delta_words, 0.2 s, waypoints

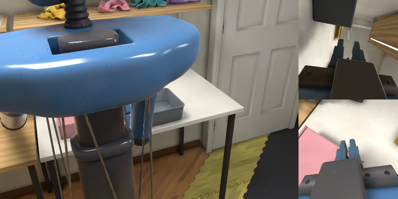R -312 668 1341, -67 64 37, 48 0 88, 9. L -575 729 1427, 76 0 65, 0 -100 0, 23. Base. Camera 1584, -1 48 88, 100 3 0

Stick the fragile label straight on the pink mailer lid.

R right 0 open 1 L right 12 away 10 tipaway 0 close 2 B500500500
